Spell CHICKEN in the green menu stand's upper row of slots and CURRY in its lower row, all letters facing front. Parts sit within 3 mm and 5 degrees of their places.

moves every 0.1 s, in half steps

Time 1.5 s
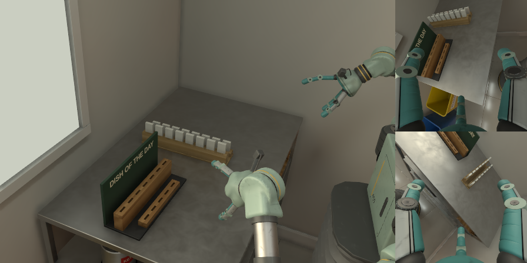C533 R615660559427568502499495600142t500418647i571541647m429541647e716656576 L536677458486564575597495522142t500582647i571459647m429459647e556679358

R503498498 L502498499
R503492498 L502492499
R503480498e497482502 L502480499e500482500
R501460497e497462502 L502462496e500464500
R501442497e493448504 L502442496e498450501
R502442496e493448504 L502442496e498448501
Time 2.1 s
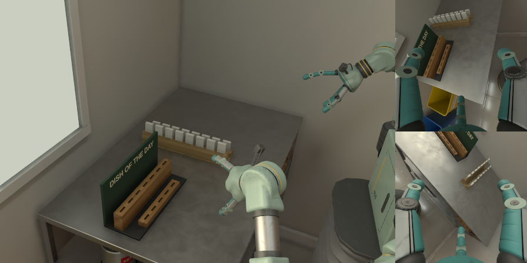C533 R615654559427568502499495600142t500418647i571541647m429541647e715651576 L536671458486565575597495522142t500582647i571459647m429459647e556674358

R502444496e492450505 L503444498e499450503
R502444499e495448503 L502446499e499448503
R502446499e497446502 L502446499e500450500
R502448499e498446501 L501448497e500450500
R502456496e502450499 L502456496e502456499
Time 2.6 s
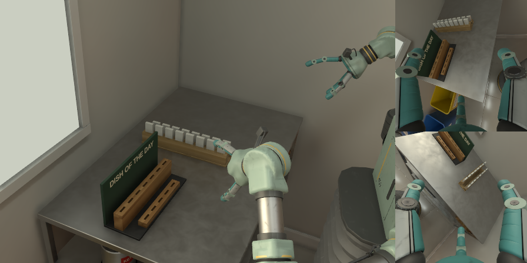C533 R615643559427568502499495600142t500418647i571541647m429541647e715639577 L536660458486564575597495522142t500582647i571459647m429459647e556662358

R502470496e505464497 L502472496e503470498
hold
hold
hold
L502496499
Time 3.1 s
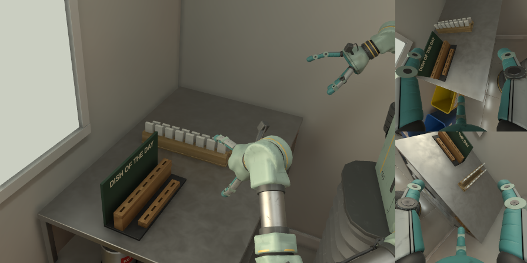C533 R615639559427568502499495600142t500418647i571541647m429541647e716635576 L536656458486565575597495522142t500582647i571459647m429459647e556658357

hold
hold
B501499504
B504498514
B507496526
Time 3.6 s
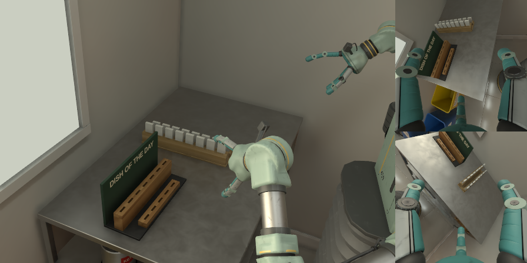C533 R614638558427568501497495600142t500418647i571541647m429541647e713635577 L536656456485564575597495524142t500582647i571459647m429459647e557658356

B510494539
B513492550
B516491559
B519491566
B520490572
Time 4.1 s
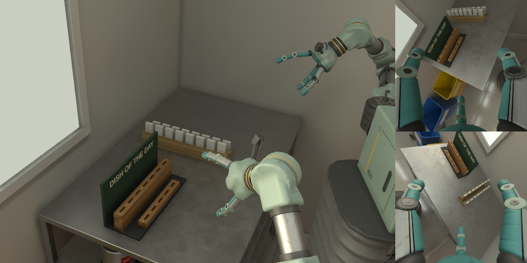C533 R586639553428568487478495597142t500418647i571541647m429541647e680635591 L530656438471565571591495542142t500582647i571459647m429459647e570658344

B521489576
B521489578
B521489577
B520490573
B519490568
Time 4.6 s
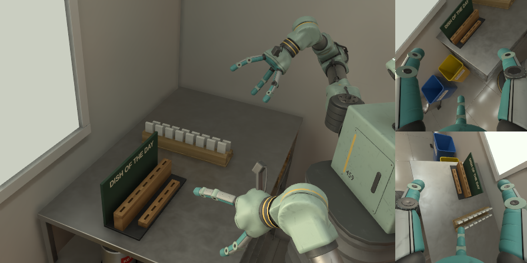C533 R549639536435568467451495587142t500418647i571541647m429541647e629635598 L527656409452565560575495566142t500582647i571459647m429459647e593658330

B517491562
B514492553
B511494542
B508496531
B505497519
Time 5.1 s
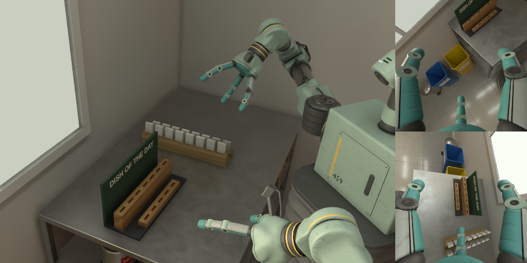C533 R528639519442568456436495577142t500418647i571541647m429541647e596635595 L530656391442565550562495578142t500582647i571459647m429459647e609658325

hold
hold
R494496502493498497500t500502500i499499500m501499500 B500500500
R479494501485498495500t500510500i492495500m508495500
R458494501475496490500t500512500i490494500m510494500
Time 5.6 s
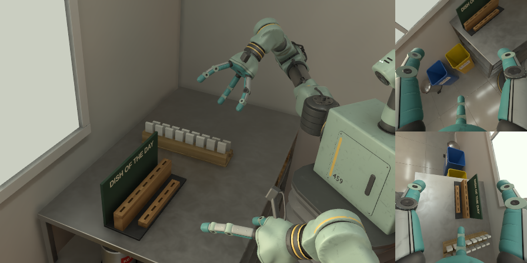C533 R526638518443567452435499576141t500422647i568539647m432539647e593636595 L531656389441564549561495579142t500582647i571459647m429459647e610658325

R440492503466496489500t500510500i491495500m509495500
R427496509460496486500t500507499i491495499m509495499
R419500515458500487500t500506500i491495500m509495500
R410510520458502487500t500505500i491495500m509495500
R405518523456506488500t500506500i490494500m510494500
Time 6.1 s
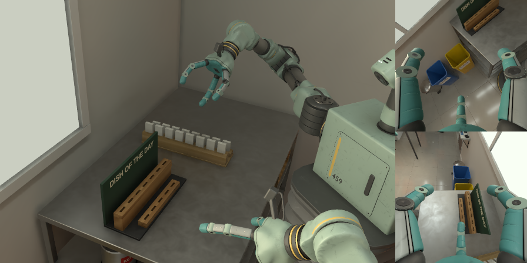C533 R512638519450557435434524571110t500435647i554531647m446531647e588641595 L530656389441565549561495579142t500582647i571459647m429459647e610658325

R399530525457508490500t500507500i490494500m510494500
R395540525457512490500t500508500i490494500m510494500
R393552527458516491500t500508500i490494500m510494500 L503498498
R398560526460520493500t500508500i490494500m510494500
R405566523462524493500t500508500i489494500m511494500
